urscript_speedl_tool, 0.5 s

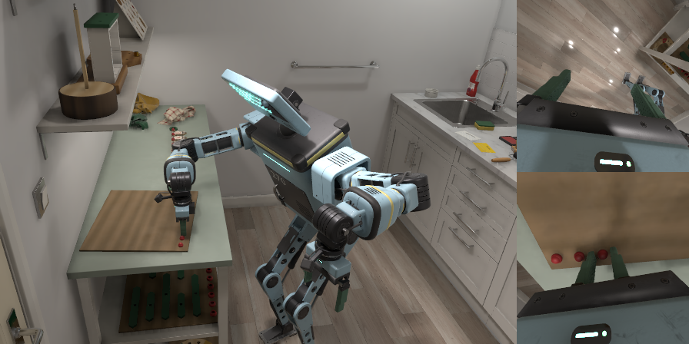R -247 955 1328, 0 100 1, -17 -1 99, 27. L 190 764 816, 0 100 0, -55 0 84, 110. Base. Camera 977, 2 47 88, 100 -4 0

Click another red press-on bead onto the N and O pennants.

speedl(in_tool([0.000, 0.000, -0.019, 0.00, 0.00, 0.00]), a=5) # right
rq_move(254) # right
speedl(in_tool([0.000, 0.000, 0.000, 0.00, 0.00, 0.00]), a=5) # left
rq_move(0) # left
set_base([0.000, 0.000, 0.000])
